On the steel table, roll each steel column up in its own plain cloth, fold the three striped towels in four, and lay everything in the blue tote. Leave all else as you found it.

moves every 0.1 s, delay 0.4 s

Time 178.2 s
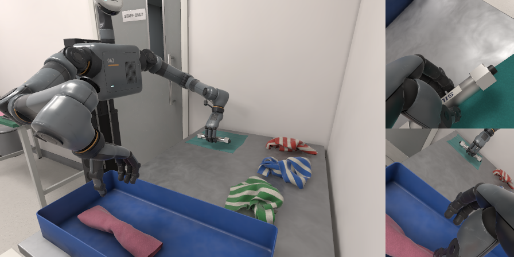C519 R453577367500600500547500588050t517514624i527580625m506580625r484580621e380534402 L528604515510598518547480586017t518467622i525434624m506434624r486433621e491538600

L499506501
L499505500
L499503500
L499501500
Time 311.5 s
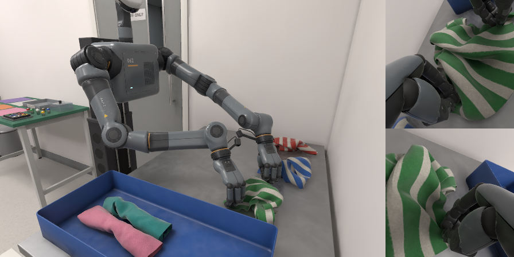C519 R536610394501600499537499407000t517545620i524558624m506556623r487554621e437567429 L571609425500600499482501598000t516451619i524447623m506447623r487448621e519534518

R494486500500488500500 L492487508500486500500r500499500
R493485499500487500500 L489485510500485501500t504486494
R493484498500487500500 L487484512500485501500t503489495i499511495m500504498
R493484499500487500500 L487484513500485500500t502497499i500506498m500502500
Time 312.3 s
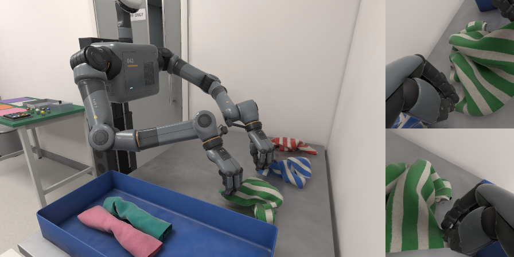C519 R531599394500600500562500422000t517545620i524558624m506556624r487553621e428567423 L564598431500600500452500588000t516451620i524446624m506446624r487448621e526535536

R493481503500492500500i499486495 L488481513500487501500t500498499i500502499m500500499
R493481504500492500500m500494498 L488481514500488501500t501488495i499508497m500503498
R492480504500492500500 L488481515501488500500t500503502i500502501m500503501
R492479504500492500500t503517492m500493497r500499500 L489480515501488500500m500502501
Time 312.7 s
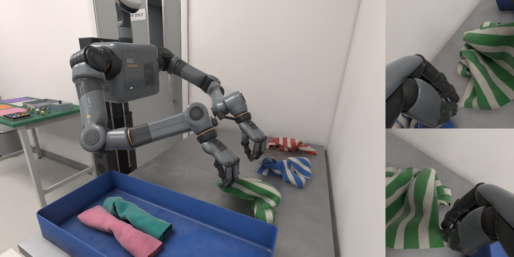C519 R528591395500600500575500434000t517545620i525558624m506556624r487553621e423567419 L559590437501600500433501575000t516458621i524445625m506446625r487448621e527537544

R492478504500492500500 L488480514501488501500t500504502i500501500
R492478505500492501500i499486494 L488480515501487501500t500500501m500501500
R493483504500494501500 L491484512501490500500t500498501m500501500
R497491501500497500500 L496493506i500501500
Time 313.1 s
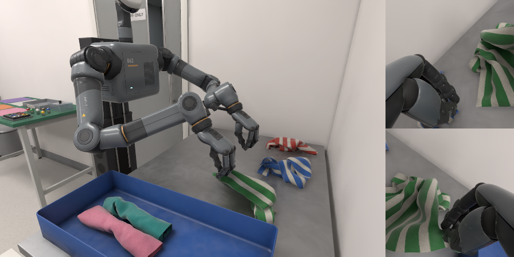C519 R525582396500600500584500445000t517545621i524558624m506556624r487553621e420565415 L553580444501600499419501559000t516460622i524446626m506447625r487448621e527537550

Lt502494498i499506498m500503498
Lt503485494i499511496m500505497
R500500500 L500500500500500500500
Lt502490496i499507497m500503498
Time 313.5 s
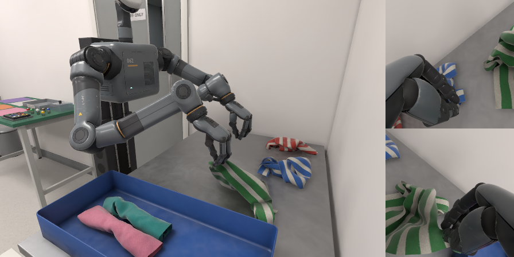C519 R522575398500600500588500452000t516545621i524557624m506556624r487552621e419564413 L549574448501600500412501548000t516460624i524447625m506448625r487448621e527537551

Lt501499499i500502499m500501500
Li500501499
Lt500499499
hold
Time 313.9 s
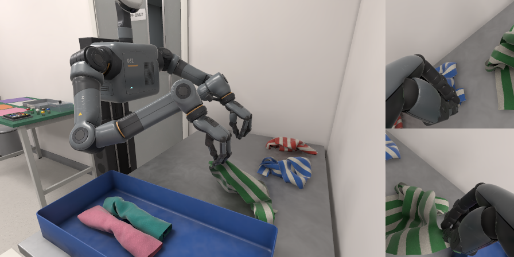C519 R522575398500600500588500453000t516545621i524557624m506556624r487552621e419563413 L549574448501600500412500547000t516458623i524449625m506450624r487448621e527537551

R499501499 L499504497t500499500i500501500m500499500r500499500
R498503498 L497510493500499500500t500501500i500498500m500498500r500498500
R497505497 L497513491t500507501i501491501m500490501r499492500
R497505496 L497514491500498499500t500504500i501494500m500496500r500497500
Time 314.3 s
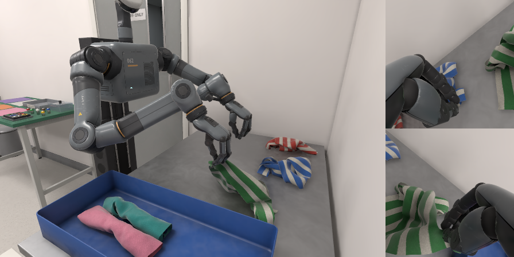C519 R522575398500600500588500453000t516545621i524557624m506556624r487552621e419563413 L549574449501600500412500547000t516460623i524448624m506450624r487448621e527537551

R498504496 L498514491t501506500i501493500m500493500r499493500
R498503497 L497513491499499500500t501501501i500499500m500499500r500498500
R498503498 L497513491499499500500t501506501i501495500m500493500r499493500
R498503498 L497514491500498500500t500502501i500498500m500498500r500498500
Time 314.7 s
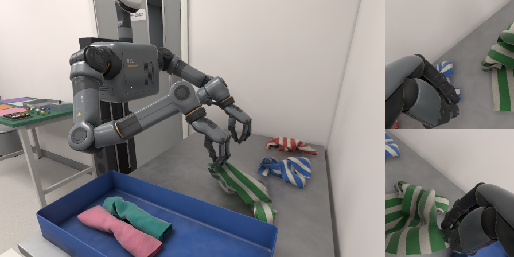C519 R521576397500600500588500453000t516545621i524557624m506556624r487552621e418564413 L548578446501600500411500546002t516463623i524444625m506444625r487444621e526538549

R498504497 L497513491t500506500i501494500m500493500r499493500
R498504498 L497513490499499499500t500502500i500498500m500498500r500498500
R498503498 L498514491499498499500t500505500i500495500m500495500r500495500
R499502499 L498514491t500501500i500499500m500499500r500499500
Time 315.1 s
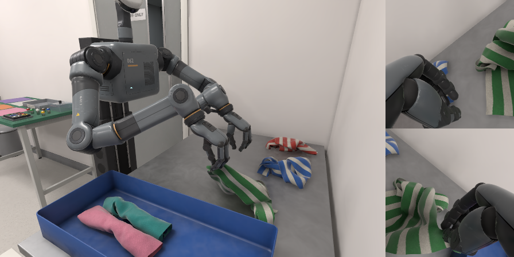C519 R520578396500600500588500453000t516545621i524557624m506556624r487552621e416564413 L547584442501600500410501544012t517468624i525439625m506439625r486439621e525541545

R499502499 L498513491500498500500t500505500i500495500m500495500r500495500
R499503498 L498513491500497500500t500501500i500499500m500499500r500499500
R498503498 L497513490t500505500i500495500m500495500r500495500e496501489
R498502499 L498514491499498499500t500501500i500499500m500499500r500499500
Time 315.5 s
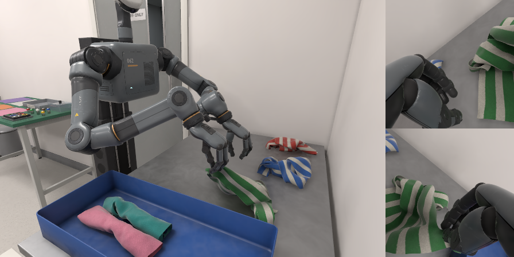C519 R520579394500600500588500453000t516545621i524557624m506556624r487552621e415564413 L547590438502600499409502542021t517472624i525434625m506435625r486434621e522543540

R499501499 L498513491500498499500t500506500i500495500m500495500r500495500
R500502499 L498514491500497500500t500501500i500499500m500499500r500499500
R499502499 L498513490t500505500i500495500m500495500r500495500
R499502499 L498514491500498500500t500508500i501493500m500492500r499493500
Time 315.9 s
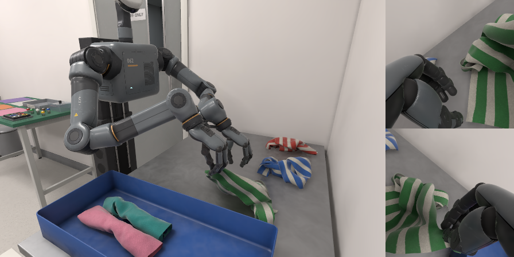C519 R519580394500600500588500453000t516545621i524557624m506556624r487552621e414564413 L546596433502600499408502539028t517475624i526431625m506431625r485430621e520544535

L499509494
L499504498499499500500
hold
hold
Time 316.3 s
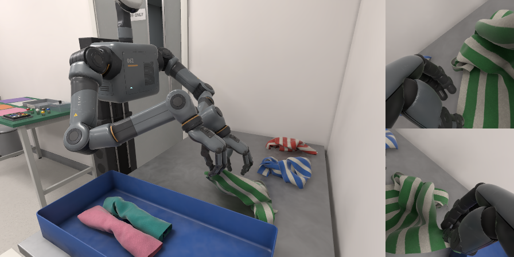C519 R519581393500600500588500453000t516545621i524557624m506556624r487552621e414564413 L545603429502600500407502535038t517480624i526425625m506425625r485425621e517546529

L501503499
L501507498501500500500
L501509499
L501508499
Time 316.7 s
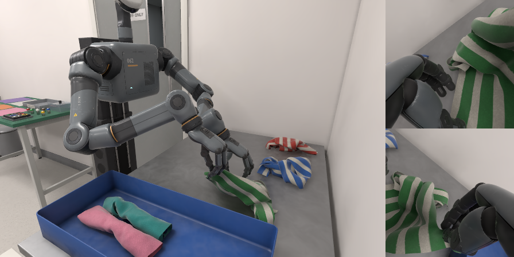C519 R519581393500600500588500453000t516545621i524557624m506556624r487552621e414564413 L545604428502600499406502535048t516485624i526421625m506421625r485421621e516547528

L500508499500500499500
L500509499
L500509499
L501508499501500500500
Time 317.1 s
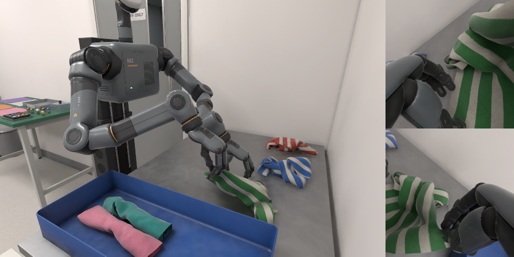C519 R519581393500600500588500453000t516545621i524557624m506556624r487552621e414564413 L545607427502600500406502535048t516485624i526421625m506421625r485421621e515547527

L501504499
hold
L500503500
Lt501499500
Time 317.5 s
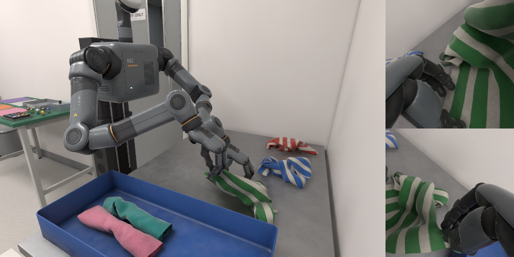C519 R519581393500600500588500453000t516545621i524557624m506556624r487552621e414564413 L545611427503600501406502535048t516486624i526421625m506421625r485421621e513548525

L500503500t501497500i500502500m500503500r500502500
Lt501492499i500503499m500502499r501506500
Lt502485498i499507499m500504499
Lt502480497i499509499m500504499
Lt502481496i499510499m500505499r500503500
Lt501485496i499510498m500507499r500504500
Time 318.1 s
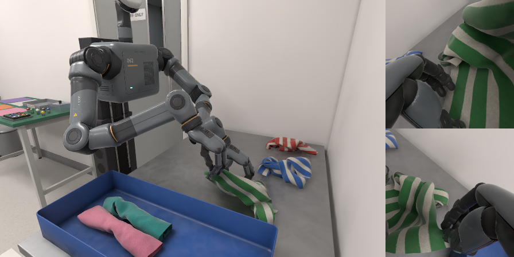C519 R519581393500600500588500453000t516545621i524557624m506556624r487552621e414564413 L545611427502600501406502535048t516486624i526422625m506421625r485421621e513548525

Lt500495500i500505500m500505500r500505500
Lt500503502r500506500
Lt499507503i500498501
hold
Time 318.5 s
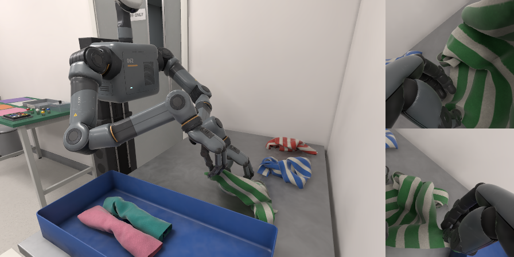C519 R519581393500600500588500453000t516545621i524557624m506556624r487552621e414564413 L545611427503600501406502535019t518465620i525432623m506427623r485428621e513548525

Lt499508502i500496501m500499501r500498500
Lt499511502i501494501m500498501r500495500
Lt500511502i501494501m500497501r499494500
Lt500511501i501494501
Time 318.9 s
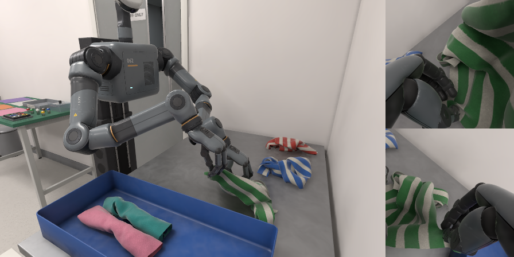C519 R519581393500600500588500453000t516545621i524557624m506556624r487552621e414564413 L545611427503600501406503535016t518466622i525436623m506431624r486434621e513548525

Lt500510501
Lt500509501
Lt500507501
Lt500498500i500502500m500501500r500505500
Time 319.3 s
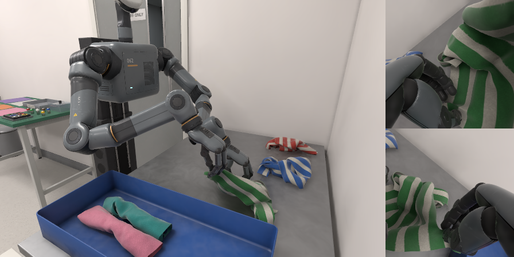C519 R519581393500600500588500453000t516545621i524557624m506556624r487552621e414564413 L545611427503600501406503535027t517473623i526430624m506429625r485429621e513548525

Lt501487498i499507499m500504499r501506500
Lt502477494i499512497m500506498
Lt503474493i499513497m500507498
Lt502479492i499512496m500507498r500503500
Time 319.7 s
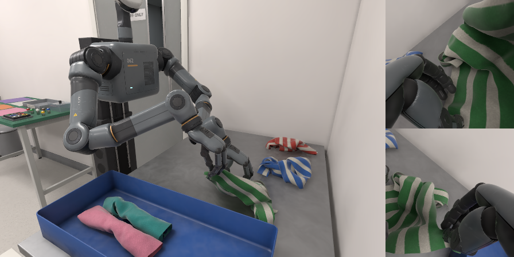C519 R519581393500600500588500453000t516545621i524557624m506556624r487552621e414564413 L545611427503600501406502535035t517479624i526427625m506428625r485428621e513548525

Lt501489496i499507498r500503500
Lt501495499i500506499m500504500r500504500
Lt501498501r500503500
Lt501495499i499508498m500504500r500504500
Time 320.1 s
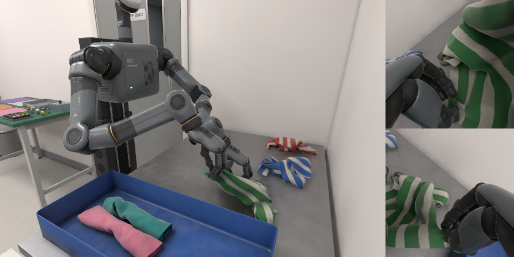C519 R519581393500600500588500453000t516545621i524557624m506556624r487552621e414564413 L545611427503600501406502535003t518457618i525439622m506435623r486434621e513548525

Lt501493498i499509497m500505499r500504500
Lt502491496i499511497m500506499r500504500
Lt502489495i499511496
Lt502488495i499512496m500506498r500502500
